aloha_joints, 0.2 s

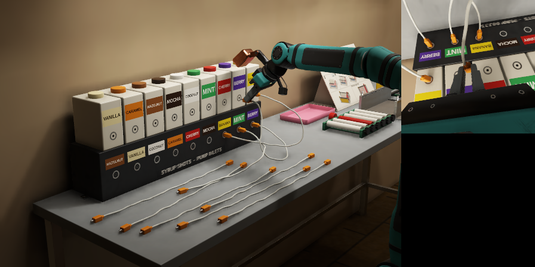R joints 25 -6 99 18 48 -28, 695 -239 218, 66 -6 -75, 8 100 0, 14. Camera -175 1550 700, 49 -82 -30, -86 -51 -2
[0.435, -0.101, 1.735, 0.312, 0.836, -0.485, 0.13]

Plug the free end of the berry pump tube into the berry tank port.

[0.456, -0.058, 1.694, 0.239, 0.815, -0.369, 0.07]
